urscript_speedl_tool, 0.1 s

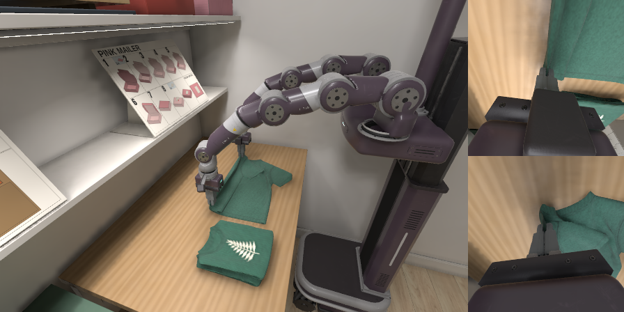R 17 605 1024, 1 100 0, 93 -1 -37, 5. L -110 604 669, 1 100 0, 93 -1 -36, 4. Base. Camera 1410, -2 52 86, 100 4 0

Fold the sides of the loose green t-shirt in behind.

speedl(in_tool([-0.007, -0.030, 0.031, 0.00, 0.00, 0.00]), a=5) # right
rq_move(237) # right
speedl(in_tool([-0.003, -0.025, 0.031, 0.00, 0.00, 0.00]), a=5) # left
rq_move(255) # left
set_base([0.000, 0.000, 0.00])
